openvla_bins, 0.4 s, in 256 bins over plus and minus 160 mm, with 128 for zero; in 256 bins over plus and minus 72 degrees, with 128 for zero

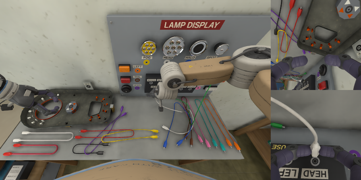R 120 33 626, 0 13 99, -100 0 0, 9, tips 0 -14 130, 0 12 130. L -341 66 455, 38 40 83, -50 -67 55, 26, tips 0 22 130, 0 -21 131. Base. Head 0 50. Camera 1468, 0 -64 -77

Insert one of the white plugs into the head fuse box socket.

127 117 134 128 128 128 0 128 128 128 128 128 128 128 128 128 128 128 128 53 128 128 128 128 128 128 128 128 128 128 128
